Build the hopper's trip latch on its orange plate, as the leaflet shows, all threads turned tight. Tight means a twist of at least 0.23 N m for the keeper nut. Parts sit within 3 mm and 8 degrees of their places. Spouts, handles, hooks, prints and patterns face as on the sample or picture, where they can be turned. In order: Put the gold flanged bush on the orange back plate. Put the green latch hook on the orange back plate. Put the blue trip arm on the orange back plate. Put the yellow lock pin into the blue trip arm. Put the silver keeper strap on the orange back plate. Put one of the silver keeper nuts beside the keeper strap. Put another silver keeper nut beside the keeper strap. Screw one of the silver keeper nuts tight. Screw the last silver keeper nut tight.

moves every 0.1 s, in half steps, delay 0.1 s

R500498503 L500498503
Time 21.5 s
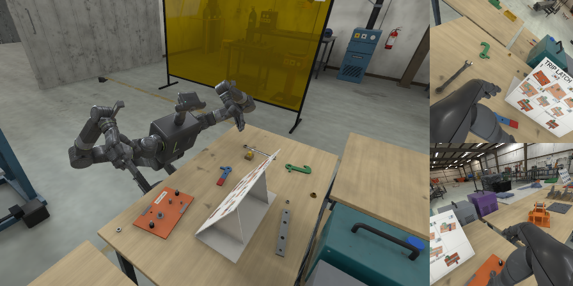C534 R429636424572568488496487401096t515488623i521606624m504606625r487607622l472604602e350671465 L532641510477549416409458500096t515512623i521394624m504394625r487393622l472396602e563651598

R499492504 L499494504
R496482507499500499500e496486504 L497482506499500499500e498490496
R495470509e490474505 L493468507e496480496
R493458507e489458506 L493458507e492468500
R497452506e489448509 L496452507e489462503
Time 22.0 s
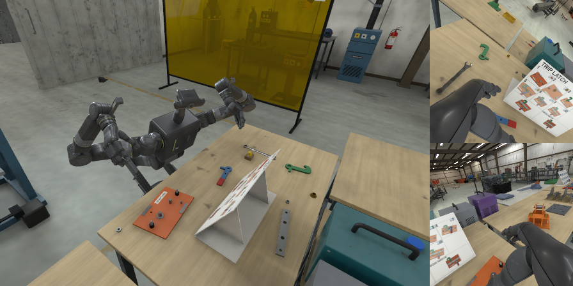C534 R428630425573567487495486401096t515488623i521606624m504606625r487607622l472604602e348666466 L531635510478548415409458500096t515512623i521394624m504394625r487393622l472396602e562646597

R499448504e491442510 L499448504499500499500e489462501
R500452503499500499500e489448509 L501454501e490464502
R501454501499500499500e489450506 L501458501e489462506
R501456501e490450505 L500458503e489460509
R500456503e490450505 L500458503e489460509
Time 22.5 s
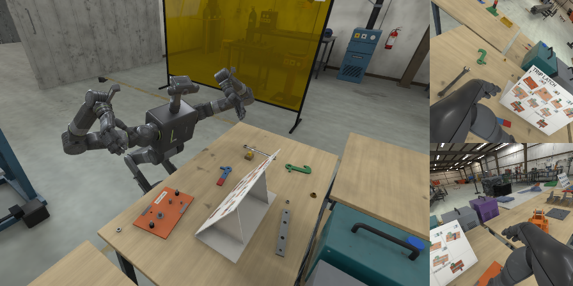C534 R427618426573567487496486401096t515488623i521606624m504606625r487607622l472604602e345651468 L531622511478548415409459501096t515512623i521394624m504394625r487393622l472396602e559636599

R502456504e489450506 L503458503e489460509
R503456503e491448508 L503456503e489458509
R503460503e492452506 L503460503e491462508
R501458501e492452506 L501462501e491462508
R503458500e492450506 L501460501e489462506
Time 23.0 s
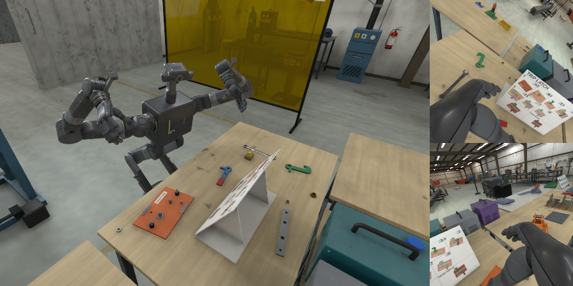C534 R428607426573567487496486401096t515488623i521606624m504606625r487607622l472604602e342637470 L531611510478548415409459501096t515512623i521394624m504394625r487393622l472396602e556625601

R503456500e491448508 L503458503e490460505
R504456501e492446509 L504458501501500501500e490460505
R503460503e493450507 L504462501e490462505
R503462500501500501500e495452506 L504464501e493466505
R503462500e495452506 L503464500e493466505
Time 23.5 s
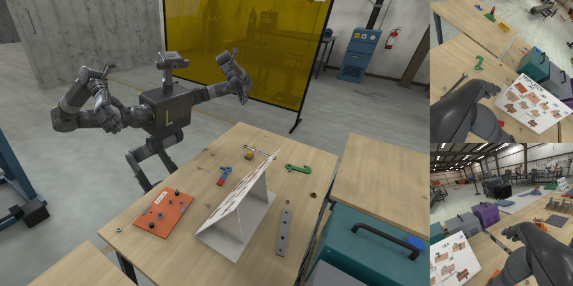C534 R428596425573567487496486401096t515488623i521606624m504606625r487607622l472604602e340623472 L531601510478549415409459500096t515512623i521394624m504394625r487393622l472396602e554615602

R504462501e495454506 L503464500e493466502
R506464500e495454506 L506466500e493468502
R506470500e493460505 L506472500e496472504
R506480500e494472500 L506484500500500503500e497480503
hold
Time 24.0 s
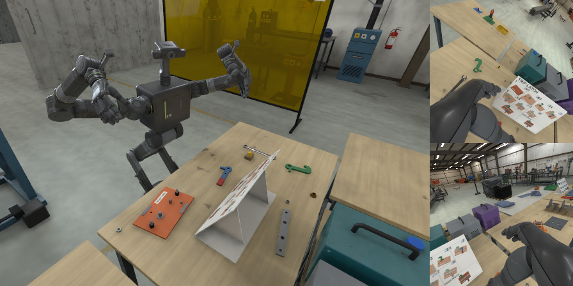C534 R428588425573568488496486401096t515488623i521606624m504606625r487607622l472604602e339612473 L532593510477548416409458500096t515512623i521394624m504394625r487393622l472396602e552607603

hold
hold
R501496501
hold
hold
Li499500500m500507500r500502500
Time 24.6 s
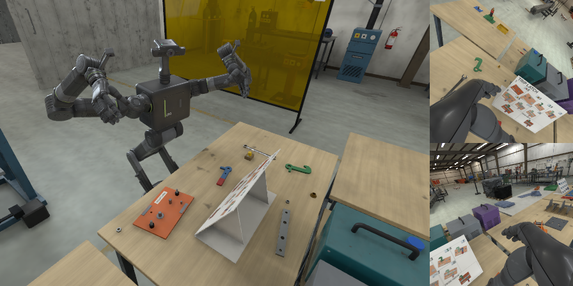C534 R429588425573568488496486401096t515488623i521606624m504606625r487607622l472604602e339612473 L532593510477548416409457500096t515512623i521394624m504394625r487393622l472396602e553607603

Li497500500m500533494r500520501l501508504
Li495500500m501556473r501552487l503537506
Li495500500m502552457r502563458l507561486
Lm501529460r502543447l506555457
Lr502515460l505527453
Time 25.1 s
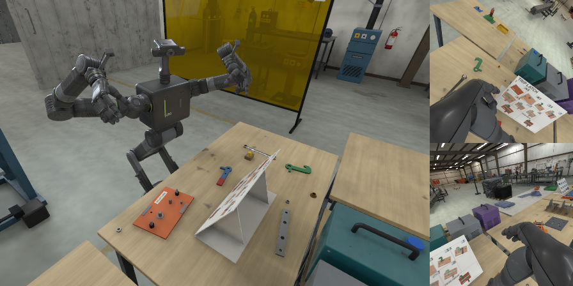C534 R429588425573568488496486401096t515488623i521606624m504606625r487607622l472604602e339612473 L532593510477548416409457500072t515512623i516395624m505455586r489459585l478457590e552607603

Lm501503491r501502485
Lm501500494r500500498l500499491
Lr500500498
Lr500500498l500500498
L504502501501500501500r500500498l500500499
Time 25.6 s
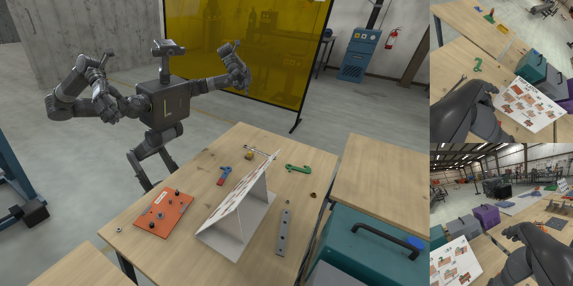C534 R429588425573568488496486401096t515488623i521606624m504606625r487607622l472604602e339612473 L532593510477548416409458500072t515512623i515395624m507456574r490460568l479461560e552607603

L503506500500500506500r500500498
R503498503 L503510500501502511500
L503514500501504517500e503510508
L504516501503506521500e502506513
L503520503503506527500e504510517
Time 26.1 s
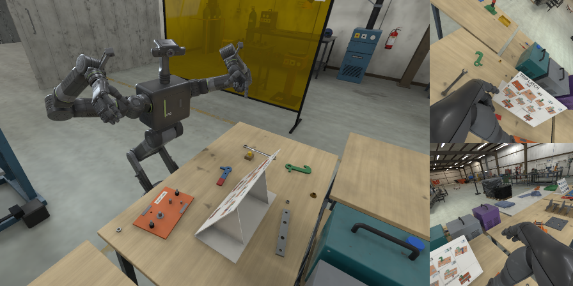C534 R429588425573568488496486401096t515488623i521606624m504606625r487607622l472604602e339612473 L532596509469546417415447502072t515512623i515395624m507456574r490460566l479461560e553609605

L501522501500506533500e505518515
L503524500501506538500e505520515
L504522501500506545500e505524521
L504518504499506550500e506526524
L506514505497504554500e504528528
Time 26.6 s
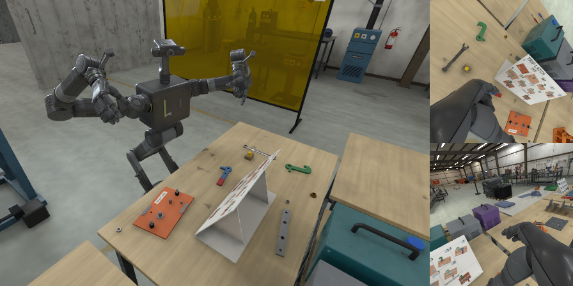C534 R429588425573568488496487401096t515488623i521606624m504606625r487607622l472604602e339612473 L531602509450531419441419506072t515512623i515395624m507456574r490460566l479461560e555615610

L513506506495502560500e505528531
L520500507491498564500e503530530
L527492508490496569500e502534534
L540486509488492573500e499528537
L557478514486488579500e498530538
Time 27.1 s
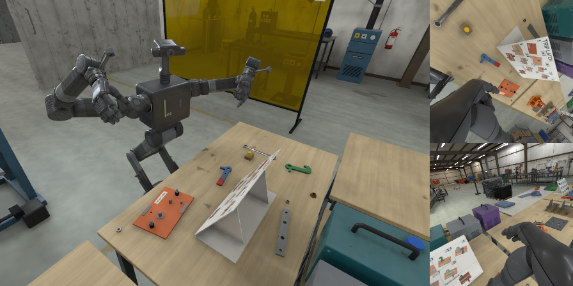C534 R429588425573568488496486401096t515488623i521606624m504606625r487607622l472604602e339612473 L537600511446490417498401513072t515512623i515395624m507456574r490460566l479461560e555623619

L576474517483484582500e495532544
L595474523482478583500e494530543
L615476530481474585500e490530547
L634482539479470586500e490524544
L653492551479466586500e487526545
